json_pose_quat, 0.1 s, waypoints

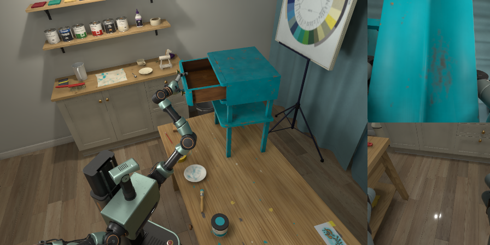R 381 -491 282, 74 -41 -53, -49 -87 -2, 126, tips 0 -75 146, 12 74 147, -12 74 147. L 105 660 545, 30 95 2, -3 -1 100, 79, tips 0 44 145, 12 -52 146, -12 -52 146. Camera 809 -561 1324, -41 67 -62, 88 47 -9
{"right": {"position": [0.381, -0.491, 0.282], "rotation": [0.114, 0.845, -0.227, 0.471], "gripper": 0.126, "thumb": [0.000, -0.075, 0.146], "index": [0.012, 0.074, 0.147], "middle": [-0.012, 0.074, 0.147]}, "left": {"position": [0.105, 0.660, 0.545], "rotation": [0.118, 0.099, 0.692, 0.705], "gripper": 0.079, "thumb": [0.000, 0.044, 0.145], "index": [0.012, -0.052, 0.146], "middle": [-0.012, -0.052, 0.146]}}

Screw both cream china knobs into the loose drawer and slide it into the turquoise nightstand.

{"left": {"position": [0.110, 0.664, 0.547], "rotation": [0.130, 0.090, 0.688, 0.708], "gripper": 0.064, "thumb": [0.000, 0.020, 0.142], "index": [0.012, -0.023, 0.144], "middle": [-0.012, -0.018, 0.143]}}
